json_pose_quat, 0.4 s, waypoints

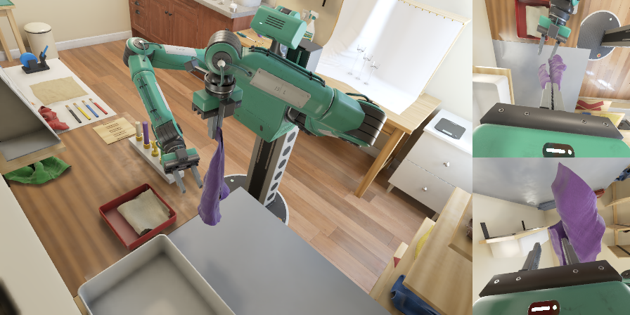R 606 186 1050, 26 94 -24, -96 27 1, 43. L 577 227 1273, 0 -1 -100, -100 7 0, 2. Base. Camera 988 639 1727, -58 -46 -67, -71 69 14
{"right": {"position": [0.606, 0.186, 1.050], "rotation": [0.489, -0.474, 0.629, 0.375], "gripper": 0.043}, "left": {"position": [0.577, 0.227, 1.273], "rotation": [0.003, 0.680, -0.733, 0.004], "gripper": 0.002}, "base": [0.000, 0.000, 0.000]}

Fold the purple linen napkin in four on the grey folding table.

{"right": {"position": [0.606, 0.204, 1.046]}, "left": {"rotation": [0.003, 0.680, -0.733, 0.003], "gripper": 0.000}}
